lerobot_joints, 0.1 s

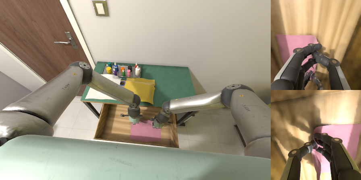R joints 66 27 -125 99 -43 -34 -24, 377 -141 659, 13 0 -99, -99 1 -13, 1, tips 0 -8 144, 23 5 145, 0 10 147, -23 5 145. L joints 73 9 -126 98 -52 -29 -4, 382 31 702, 13 -1 -99, 99 -1 13, 0, tips 0 -3 140, 23 6 141, 0 -16 149, -23 7 141. Torso joints 777. Base. Head 5 56. Camera 126 5 1491, 55 5 -83, 9 -100 0
{"right_j1.pos": 66.3, "right_j2.pos": 27.2, "right_j3.pos": -125.3, "right_j4.pos": 99.2, "right_j5.pos": -42.6, "right_j6.pos": -34.5, "right_j7.pos": -23.6, "right_grip.pos": 1, "right_thumb_x.pos": 0.0, "right_thumb_y.pos": -8.2, "right_thumb_z.pos": 143.7, "right_index_x.pos": 23.0, "right_index_y.pos": 4.8, "right_index_z.pos": 145.0, "right_middle_x.pos": 0.0, "right_middle_y.pos": 10.4, "right_middle_z.pos": 146.9, "right_ring_x.pos": -23.0, "right_ring_y.pos": 4.7, "right_ring_z.pos": 144.7, "left_j1.pos": 73.4, "left_j2.pos": 8.7, "left_j3.pos": -126.3, "left_j4.pos": 97.7, "left_j5.pos": -52.0, "left_j6.pos": -28.8, "left_j7.pos": -3.7, "left_grip.pos": 0, "left_thumb_x.pos": 0.0, "left_thumb_y.pos": -3.1, "left_thumb_z.pos": 140.4, "left_index_x.pos": 23.0, "left_index_y.pos": 6.0, "left_index_z.pos": 141.4, "left_middle_x.pos": 0.0, "left_middle_y.pos": -16.1, "left_middle_z.pos": 149.3, "left_ring_x.pos": -23.0, "left_ring_y.pos": 7.1, "left_ring_z.pos": 140.9, "t1.pos": 776.9, "forward.pos": 0.0, "left.pos": 0.0, "turn_left.pos": 0.0, "pan.pos": 5.1, "tilt.pos": 56.0}

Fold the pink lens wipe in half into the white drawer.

{"right_j1.pos": 66.1, "right_j2.pos": 27.0, "right_j3.pos": -125.2, "right_j4.pos": 98.8, "right_j5.pos": -42.8, "right_j6.pos": -33.8, "right_j7.pos": -23.7, "right_grip.pos": 0, "right_thumb_x.pos": 0.0, "right_thumb_y.pos": -3.4, "right_thumb_z.pos": 141.7, "right_index_x.pos": 23.0, "right_index_y.pos": 4.4, "right_index_z.pos": 144.6, "right_middle_x.pos": 0.0, "right_middle_y.pos": 5.2, "right_middle_z.pos": 145.2, "right_ring_x.pos": -23.0, "right_ring_y.pos": 4.3, "right_ring_z.pos": 144.6, "left_j1.pos": 71.9, "left_j2.pos": 9.2, "left_j3.pos": -125.4, "left_j4.pos": 97.0, "left_j5.pos": -52.3, "left_j6.pos": -29.1, "left_j7.pos": -4.9, "left_grip.pos": 0, "left_thumb_x.pos": 0.0, "left_thumb_y.pos": -16.1, "left_thumb_z.pos": 131.6, "left_index_x.pos": 23.0, "left_index_y.pos": 6.1, "left_index_z.pos": 141.4, "left_middle_x.pos": 0.0, "left_middle_y.pos": 7.1, "left_middle_z.pos": 139.7, "left_ring_x.pos": -23.0, "left_ring_y.pos": 6.6, "left_ring_z.pos": 140.7, "t1.pos": 775.9, "forward.pos": 0.0, "left.pos": 0.2, "turn_left.pos": 0.0, "pan.pos": 5.0, "tilt.pos": 56.0}
